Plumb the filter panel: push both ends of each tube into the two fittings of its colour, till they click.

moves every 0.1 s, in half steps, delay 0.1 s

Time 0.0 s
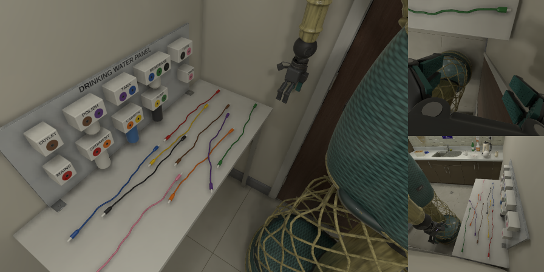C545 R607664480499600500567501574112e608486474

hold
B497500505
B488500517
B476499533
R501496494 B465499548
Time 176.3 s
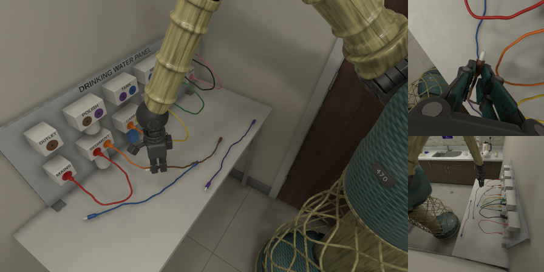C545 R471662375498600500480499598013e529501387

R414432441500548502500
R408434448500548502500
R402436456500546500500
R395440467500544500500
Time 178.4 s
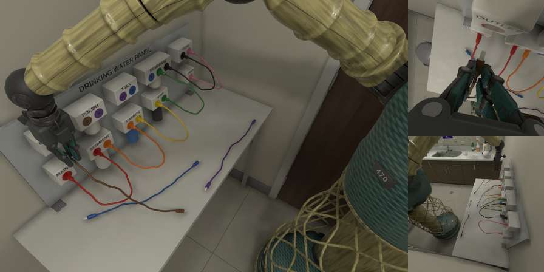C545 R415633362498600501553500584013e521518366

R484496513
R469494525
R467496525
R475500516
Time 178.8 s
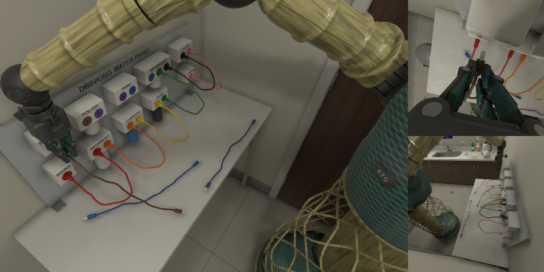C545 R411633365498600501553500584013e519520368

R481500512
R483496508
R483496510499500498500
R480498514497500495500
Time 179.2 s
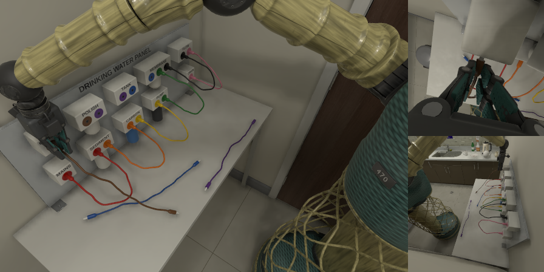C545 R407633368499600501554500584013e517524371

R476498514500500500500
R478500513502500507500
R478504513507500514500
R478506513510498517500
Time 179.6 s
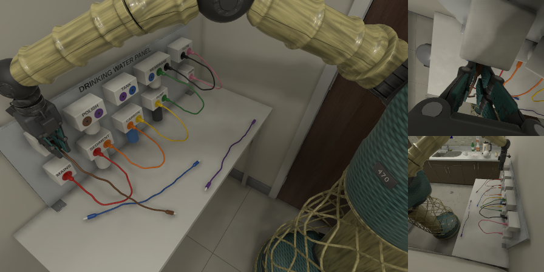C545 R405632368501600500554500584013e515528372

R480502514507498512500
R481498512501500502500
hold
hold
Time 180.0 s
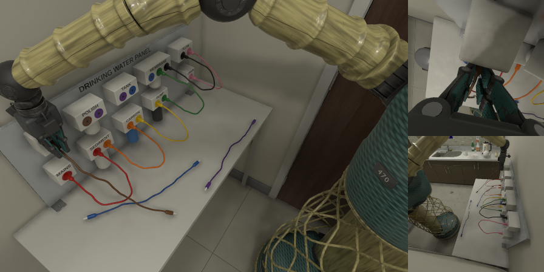C545 R405633369498600502554499584013e515527371

R482500512500498506500
hold
hold
R490500508
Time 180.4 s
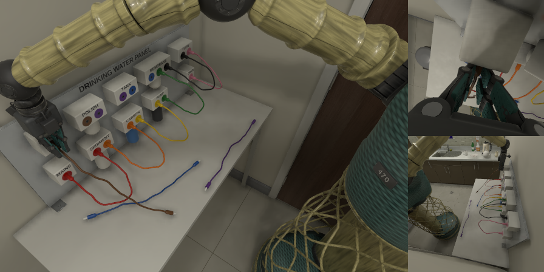C545 R405633369498600502554500584013e515527372

R495500503503500505513
R497500503
hold
hold
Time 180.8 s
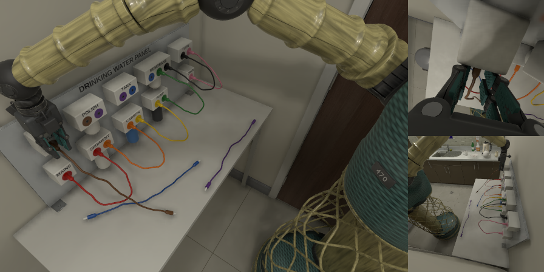C545 R404633370497600502554500584026e516526371

R503496497501500502503
R499490498
R497480503
R510472502498506500500
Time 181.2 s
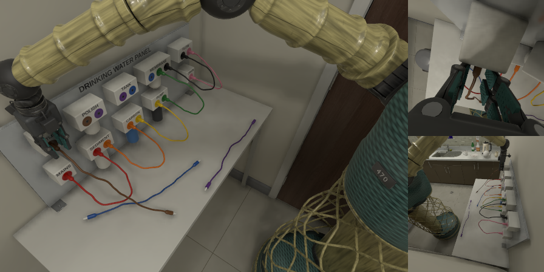C545 R404631369496600503554500584029e516526371

R530470497499512498500
R550476488497522495500
R566488484495534495500
R580510485492550492500
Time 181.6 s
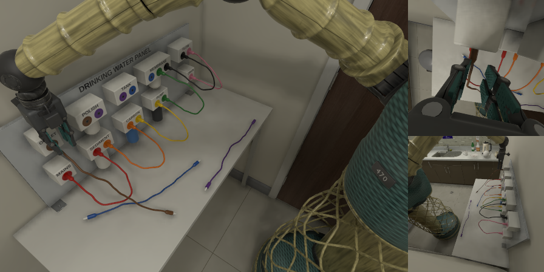C545 R412627368498600501564500577029e520518369

R588532487488560491500
R592550486486568490500
R592560486485574492500
R588564487483576494500
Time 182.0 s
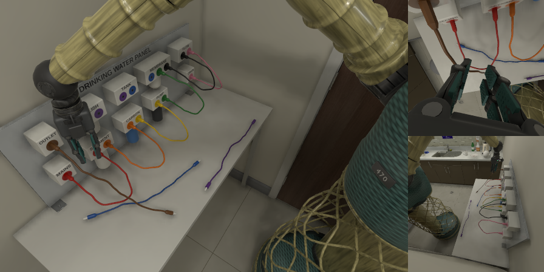C545 R431635365503600491592501540029e527509366

R585564489481576495500
R583564490482576499500
R581564490481576503500
R582564488482576506500
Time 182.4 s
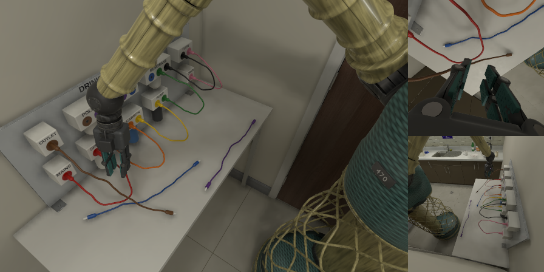C545 R449649362495597478598501483029e530503367

R579560489484572506500
R559546494488554505500
R540532498493536504500
R528524497495528505500
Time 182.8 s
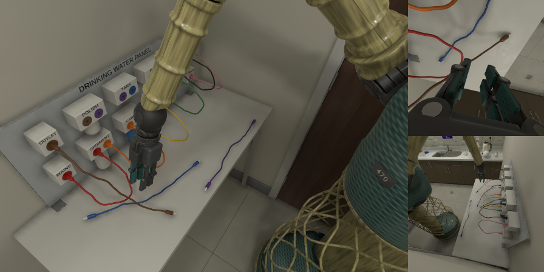C545 R463660360479594473580500440029e530500381

R528524495495526505500
R532526496495526503500
R532528496495526503500
R530530495497528505500e479568649
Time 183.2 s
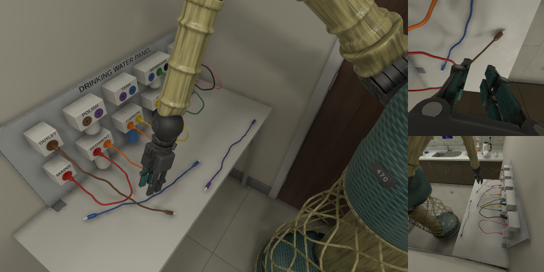C545 R470666359471593475566500425029e527504402

R530530495496528507500e481578631
R533530494494530507500e482574595
R533532492494530507500e481574565
R535544490496534509500e475592560
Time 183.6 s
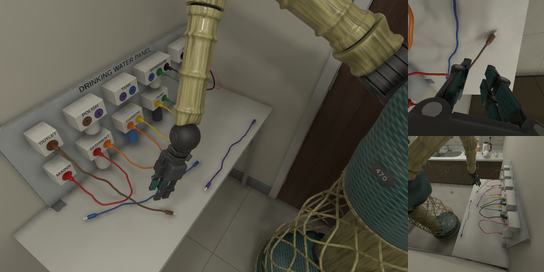C545 R476673358462590480547500412029e523518428

R542564490497544512500e465620549
R537570493495546511500e463622526
R526564494497538512500
R517548492498526508500
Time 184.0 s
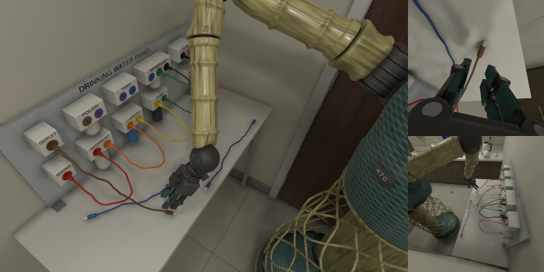C545 R484686357451587491517500402029e516541437

R508532494499514504500
R500518498500506502500
hold
hold
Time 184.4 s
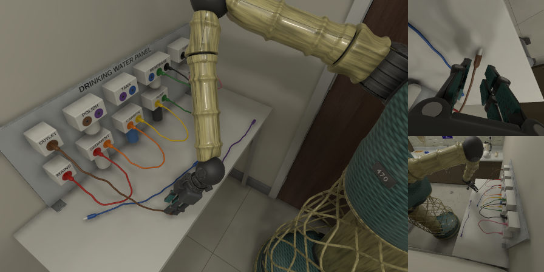C545 R485692356448585496507500400029e512552435

hold
hold
hold
R484526500500500500497
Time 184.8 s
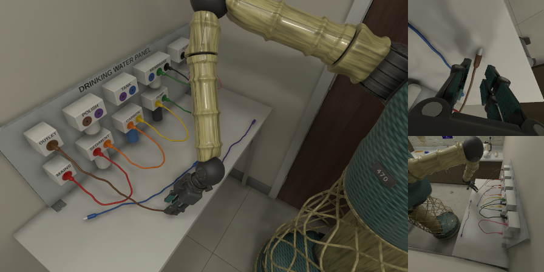C545 R485692356448585496508500400029e512552435

R469548498500498500500
R471548499
R480534497
R490516498
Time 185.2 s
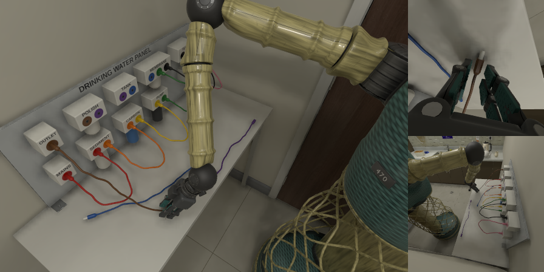C545 R479701356448585496508500400026e510558433

hold
R500498500
R500498500500500500474
hold
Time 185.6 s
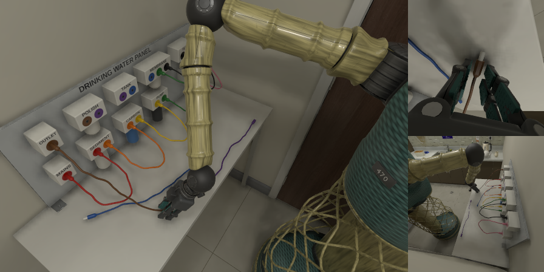C545 R479702356448585496508500400026e510560433

R502500500
hold
hold
hold
R504490501500496500500
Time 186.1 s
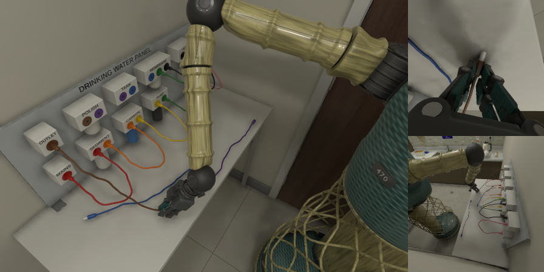C545 R479702356448585496508500400013e510560433

R510476502500490498500
R513456505501480496500
R513440507502468492500e525420517
R507428512505456489500e534398519
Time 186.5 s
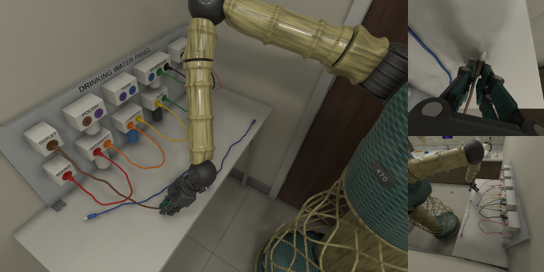C545 R481697357450586492516500401013e512554435

R500420515505448487500
R492424516505446487500
R485434519507448487500
R481440518509450490500
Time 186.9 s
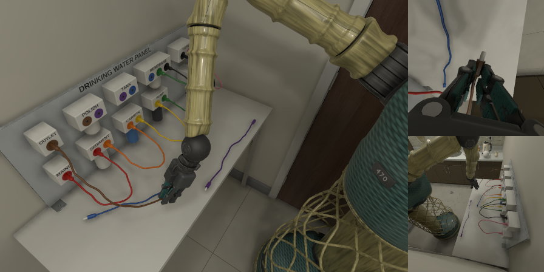C545 R481681359462590478551500414013e520530436

R475442516509452490500
R472446520510452492500
R470446521510450492500e528428365
R467444525513442491500e528448383
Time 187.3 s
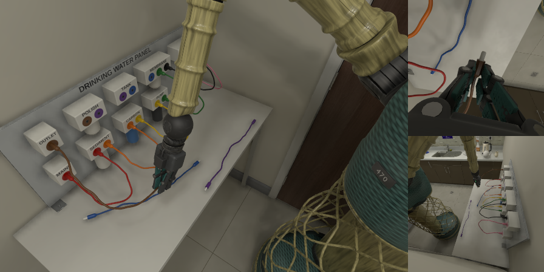C545 R477669363477593472579500438013e526506410

R460436529517432492500
R453430529518424494500
R451428529519422497500
R448430528519422499500
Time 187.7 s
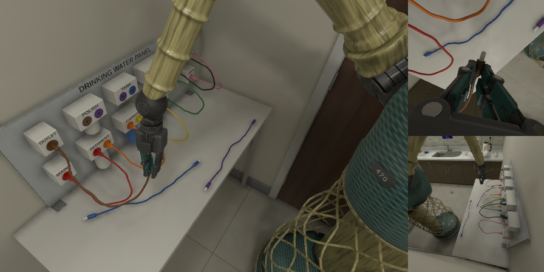C545 R469656369496597475599500483013e532497390

R439434528518422502500
R432440530517422504500
R426448533517424506500
R421458534515430508500
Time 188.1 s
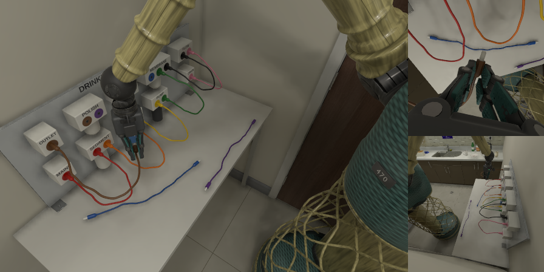C545 R456641376505599489591500541013e534495384

R418468537512438509500
R427478537508450510500
R438488534504464507500
R454494526503478505500
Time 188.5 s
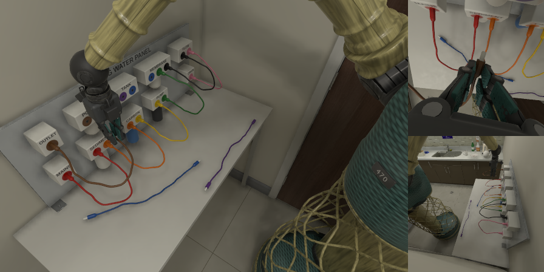C545 R439634384501600500563500578013e530499389

R471496515501490504500
R486500507501496502500
hold
hold
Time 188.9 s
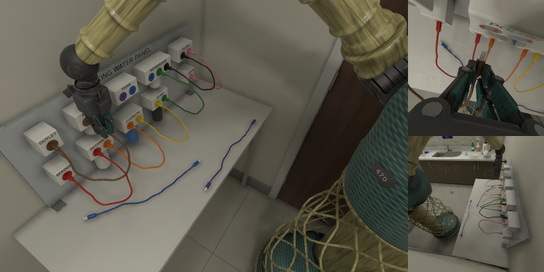C545 R432633389498600501554500584013e528502392

hold
R485498509
R471500517
R468502519
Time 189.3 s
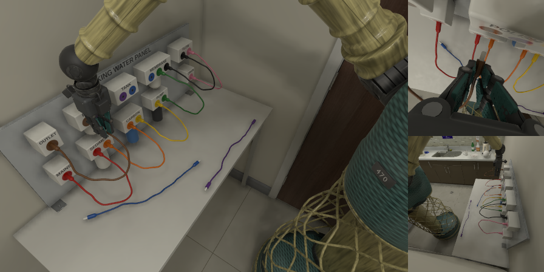C545 R431633389498600502554500584013e527503392

R476502514
R481498512
R485496509
R492498506
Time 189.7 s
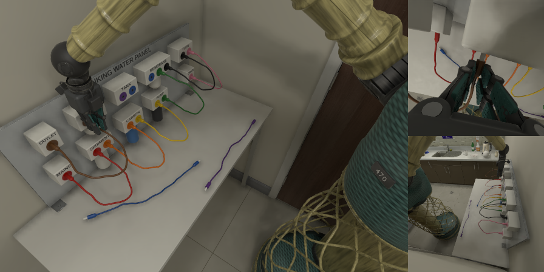C545 R425634393498600502554500584013e524507394

hold
hold
hold
R488498507498500500500
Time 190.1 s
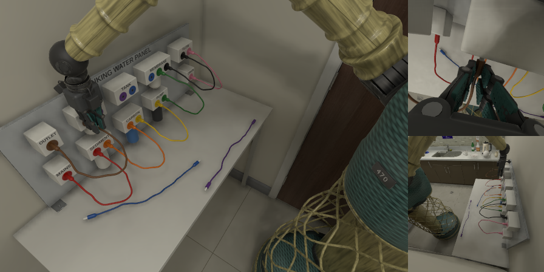C545 R424633394499600501554500584013e524508394

R481498512497500497500
R476498514
R478500513503500505500
R478504513509500515500
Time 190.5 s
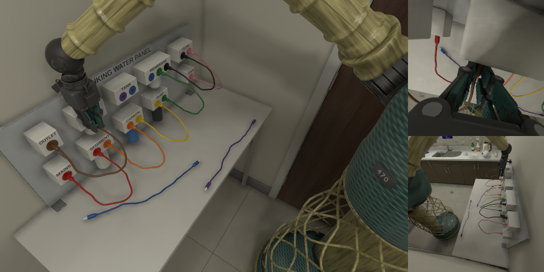C545 R423633395502600499554500584013e522511397

R478504513510500519500
R481502512505500512500
R483498510501500502500
R482498512500500500500
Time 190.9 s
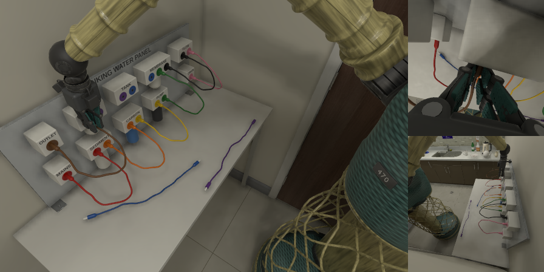C545 R422634395496600503554500584013e523509394

hold
hold
R483498510500500500500
R483496510499500498500
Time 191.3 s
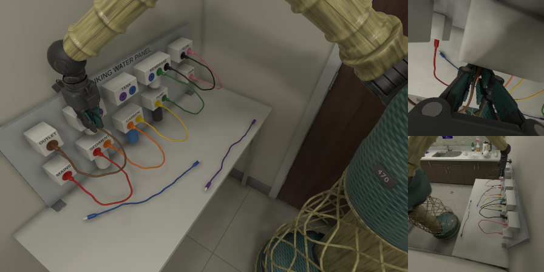C545 R422634395498600502554499584013e522510395

R483500510502500507500
R483502510506500516500
R483500510505500512500
R481498512501500502500
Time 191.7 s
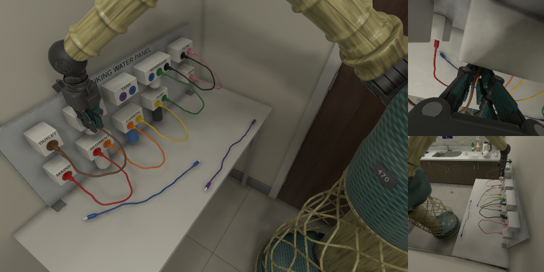C545 R422634395496600503554500584013e522510395

R481498512500500500500
hold
hold
R488498505
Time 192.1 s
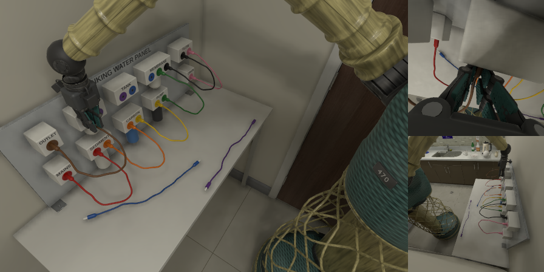C545 R422634395498600502554499584013e522510395

R496500501501500504513e505490503
R498500501
hold
hold
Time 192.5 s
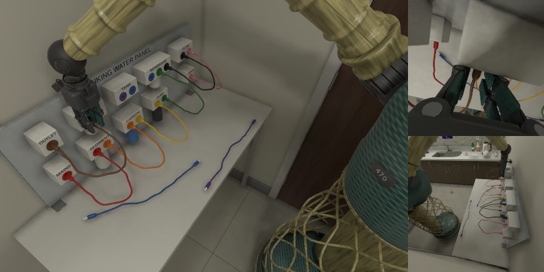C545 R421634396497600502554500584026e523509396

R503494497502500500503
R498488501
R494480507500502500500
R509474506500504500500
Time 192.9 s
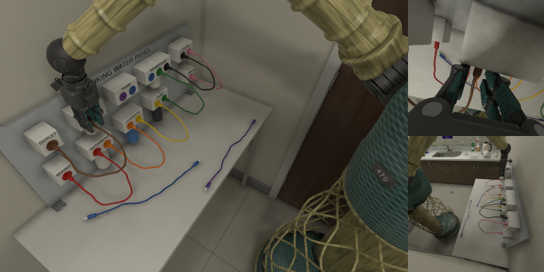C545 R421632396496600503554499584029e523509395

R528468505500510502500
R551476503500518502500
R567490505500524500500
R579516508500534500500
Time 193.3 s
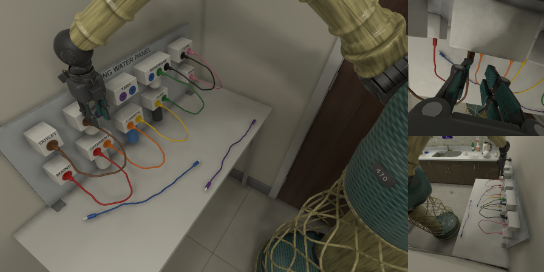C545 R428627397496600503562500579029e528502395

R587540514500544500500
R593560515500552500500
R595570518500556500500
R595578518500558498500
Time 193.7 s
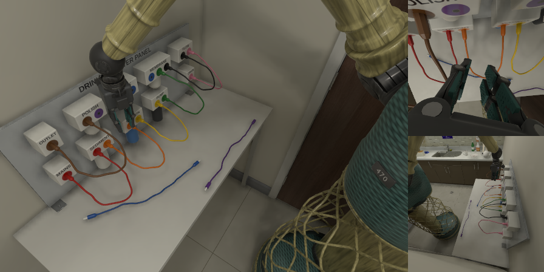C545 R447637400497600503585501553029e533495389

R595580518500560498500
R593580517500562500500
R593580517500562500500
R593580517500560500500
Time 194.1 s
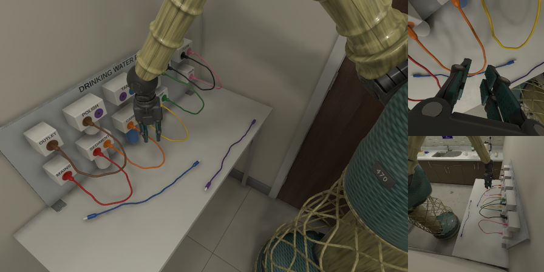C545 R468655403499600504600501510029e532497383

R591582517500560500500
R589584516500558500500
R584586517500554500500
R575586515500548500500
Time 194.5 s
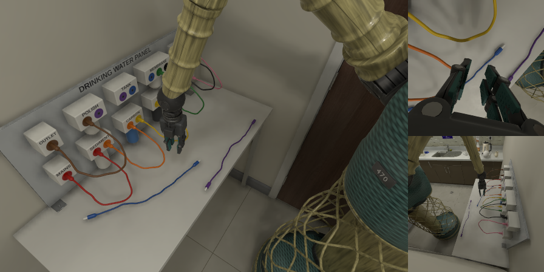C545 R487674407501600504594500466029e527503382

R563582512500542500500
R546572507500532500500
R534558504500524500500
R520540503500514500500
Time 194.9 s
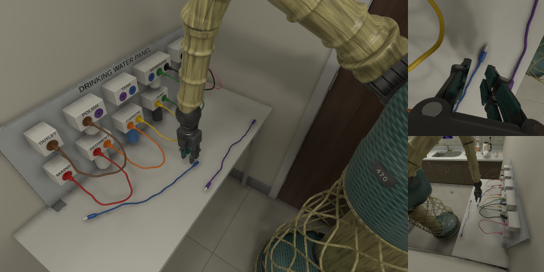C545 R499691409502600503580500440029e519515390

R510524502500506500500
R502512500
hold
R500498498
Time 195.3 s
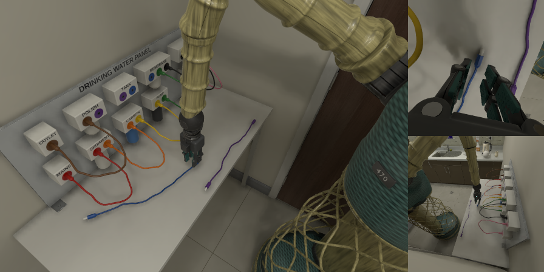C545 R501696410502600503577500436029e517520393

hold
hold
hold
R502530500500504500497
R504558499500508500500
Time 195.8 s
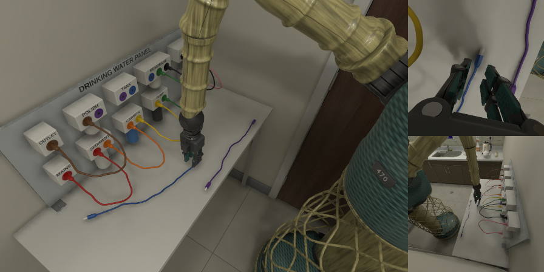C545 R501695410502600503577500436029e517520393

R504560501
R500540500
R502518499
R502504499500500502500
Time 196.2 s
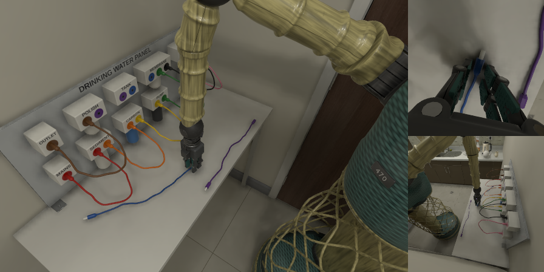C545 R501707410503600503575500434026e512530396

R502504500500500500474
hold
hold
R500504500
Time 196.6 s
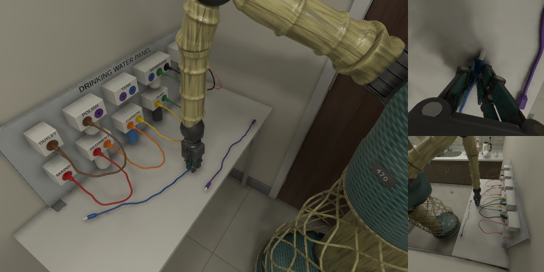C545 R502707410503600502575500434013e512530398

hold
hold
hold
hold
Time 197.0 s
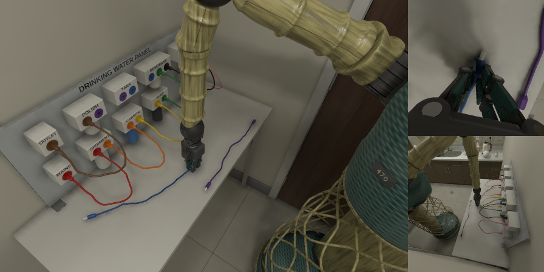C545 R502707410503600503575500434013e512530397

R502492500500498502500
R506476500500494500500
R516454496500488500500
R527434492500480500500
